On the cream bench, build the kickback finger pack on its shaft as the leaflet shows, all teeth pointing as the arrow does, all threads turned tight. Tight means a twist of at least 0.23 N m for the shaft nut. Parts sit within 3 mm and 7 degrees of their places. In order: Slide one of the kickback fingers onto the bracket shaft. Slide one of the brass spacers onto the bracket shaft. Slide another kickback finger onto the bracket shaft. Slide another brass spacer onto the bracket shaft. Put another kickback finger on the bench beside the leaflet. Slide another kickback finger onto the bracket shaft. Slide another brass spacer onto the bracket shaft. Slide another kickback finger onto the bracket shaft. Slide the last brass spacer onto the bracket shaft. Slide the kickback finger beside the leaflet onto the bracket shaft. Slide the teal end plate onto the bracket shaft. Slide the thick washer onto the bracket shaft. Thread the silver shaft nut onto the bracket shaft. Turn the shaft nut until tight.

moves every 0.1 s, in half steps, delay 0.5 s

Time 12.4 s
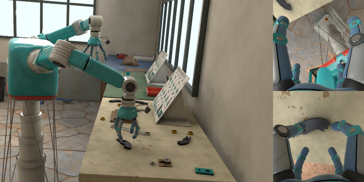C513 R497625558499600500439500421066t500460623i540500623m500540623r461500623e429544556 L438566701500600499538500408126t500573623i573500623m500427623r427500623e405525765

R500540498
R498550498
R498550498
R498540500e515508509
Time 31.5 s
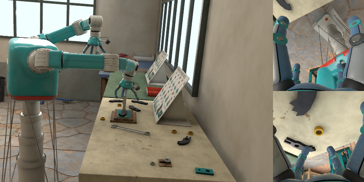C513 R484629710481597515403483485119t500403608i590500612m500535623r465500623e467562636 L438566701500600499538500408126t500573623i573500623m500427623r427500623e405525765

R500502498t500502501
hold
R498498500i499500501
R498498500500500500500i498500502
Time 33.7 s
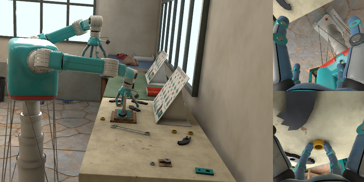C513 R483638710481597514403483485108t500402606i599500606m500523626r477500625e467567637 L438566701500600499538500408126t500573623i573500623m500427623r427500623e405525765

R527422482500504500500
R542416469500506500500
R549416457500508500500
R549418449500508500500
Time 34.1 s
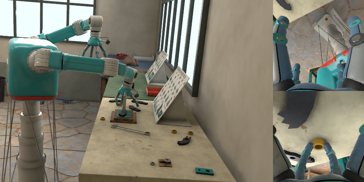C513 R483635710481597515403483485108t500402606i601500604m500523626r477500626e467564636 L438566701500600499538500408126t500573623i573500623m500427623r427500623e405525765

R546422441500506500500
R541426433498506500500
R531432422498508500500
R520438413500508500500
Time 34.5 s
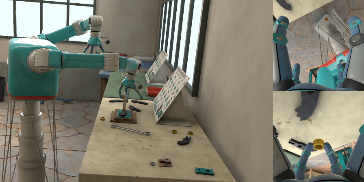C513 R491619705481597515402483489108t500402606i601500604m500523626r477500626e468556631 L438566701500600499538500408126t500573623i573500623m500427623r427500623e405525765

R502450406500506500500
R484462403500506498500
R468478404500508500500
R456492413500508500500
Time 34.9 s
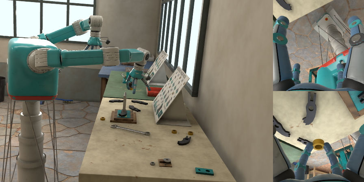C513 R501603692483597516402483494108t500402606i601500604m500523626r477500626e468549622 L438566701500600499538500408126t500573623i573500623m500427623r427500623e405525765

R453504429
R457508449500504500500
R468506468e480492463
hold
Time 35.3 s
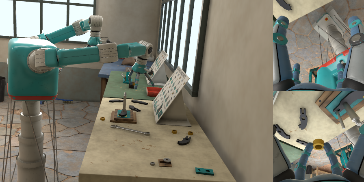C513 R501594672484597517401484500108t500402606i601500604m500523626r477500626e464544602 L438566701500600499538500408126t500573623i573500623m500427623r427500623e405525765

R496498498
hold
hold
R502510494498498500500
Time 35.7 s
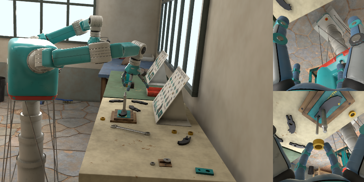C513 R492595658485597518401484504108t500402606i601500604m500523626r477500626e458542587 L438566701500600499538500408126t500573623i573500623m500427623r427500623e405525765

R505524490
R505528492
R500522496
R498518500
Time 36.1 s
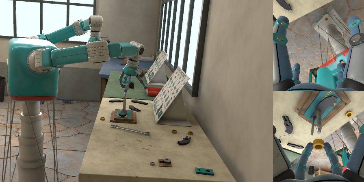C513 R491595657485597518401484504108t500402606i601500604m500523626r477500626e458542587 L438566701500600499538500408126t500573623i573500623m500427623r427500623e405525765

R498518500
R498518500
R498516498
R498514500
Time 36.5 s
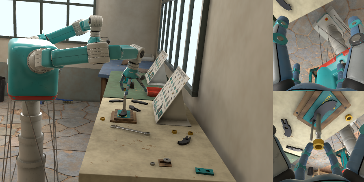C513 R492601656485597517401484503108t500402606i601500604m500523626r477500626e459544587 L438566701500600499538500408126t500573623i573500623m500427623r427500623e405525765

R498516500
R500526500
R500538498
R500550498
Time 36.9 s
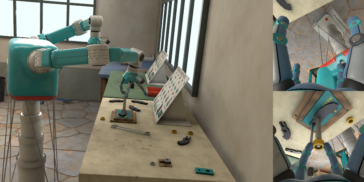C513 R492605656485597517401484503108t500402606i601500604m500523626r477500626e459546587 L438566701500600499538500408126t500573623i573500623m500427623r427500623e405525765

R498556498
R500558498506500502500
R500558498510500507500
R500548498
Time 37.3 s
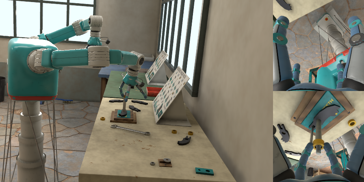C513 R492610656484597517401484503108t500402606i601500604m500523626r477500626e460549587 L438566701500600499538500408126t500573623i573500623m500427623r427500623e405525765

R500532498
R500514500500500500500
hold
hold
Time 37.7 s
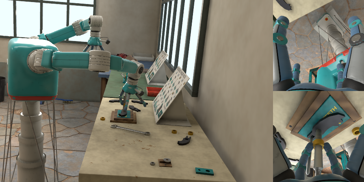C513 R492623656483597519402482502108t500402606i601500604m500523626r476500626e461555587 L438566701500600499538500408126t500573623i573500623m500427623r427500623e405525765

hold
Ri499500501m500509500r490500500
Rm500508499r491500500
Ri499500501m500508499r491500500
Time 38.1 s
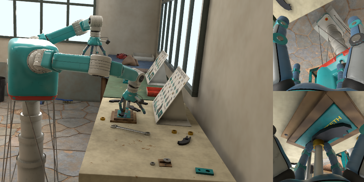C513 R492629656481596521402480502108t500402606i601500604m500523626r477500626e461558588 L438566701500600499538500408126t500573623i573500623m500427623r427500623e405525765

Ri498500502m500509500r494500500
Rm500504500r498500499
Rm500501499r500500498
hold
hold
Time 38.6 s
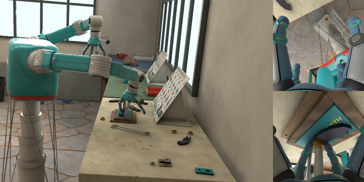C513 R492629656481596521402480502114t500402606i600500605m500529625r470500626e461558588 L438566701500600499538500408126t500573623i573500623m500427623r427500623e405525765

Rm500500499
hold
hold
R498480498
R498458498
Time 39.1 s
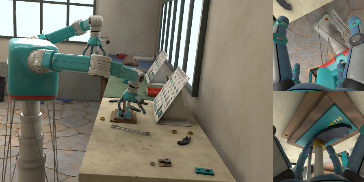C513 R492629656481596521402480502118t500402606i599500606m500533623r468500624e461558588 L438566701500600499538500408126t500573623i573500623m500427623r427500623e405525765

R498436500
R496422500
R496406500e492458495
R496398500e492452499
R498400500
R498408500
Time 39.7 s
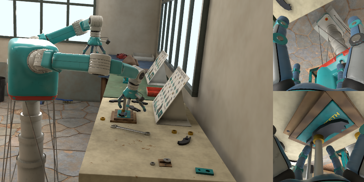C513 R492622656481596521402480502118t500402606i599500606m500533623r467500624e460554587 L438566701500600499538500408126t500573623i573500623m500427623r427500623e405525765

R498422498
R498442498
R498466500
hold
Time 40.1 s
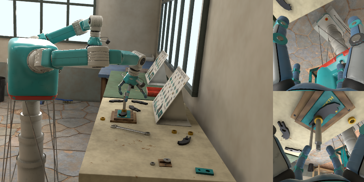C513 R492602656481596521402480502118t500402606i599500606m500533623r467500624e458545586 L438566701500600499538500408126t500573623i573500623m500427623r427500623e405525765

hold
hold
hold
hold
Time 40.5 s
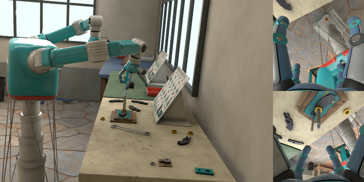C513 R492589656481596521402480502118t500402606i599500606m500533623r467500624e458541587 L438566701500600499538500408126t500573623i573500623m500427623r427500623e405525765

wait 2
B500500498
R496498500 B500500492
B500500487
R498498498502500500500 B500500489
R498496498 B500499491
B499499486
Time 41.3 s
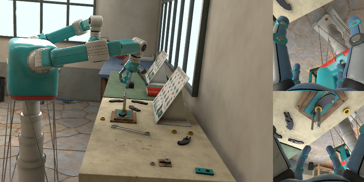C513 R492589656481596520402480502118t500402606i599500606m500533623r467500624e458541587 L438566701500600499538500408126t500573623i573500623m500427623r427500623e405525765

B499498477
R496496496 B498498468
B498497460
L498498498 B497495451
